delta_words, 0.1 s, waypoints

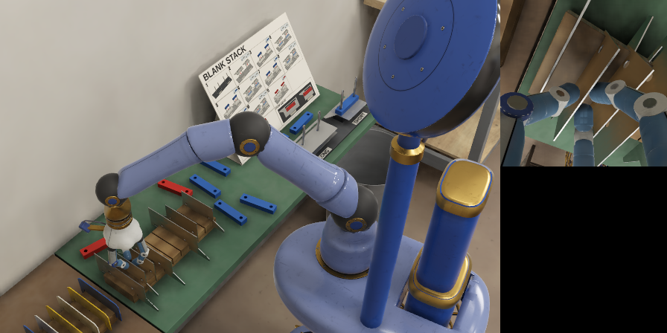R -309 1298 1003, 1 100 0, 61 0 80, 11, tips 0 -13 147, 12 7 146, -12 7 147. Base. Camera 1379, -1 70 72, 100 1 0

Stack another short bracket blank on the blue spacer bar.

R down 5 cw 1 close 11t500506500i495496500m506496500 B500500500
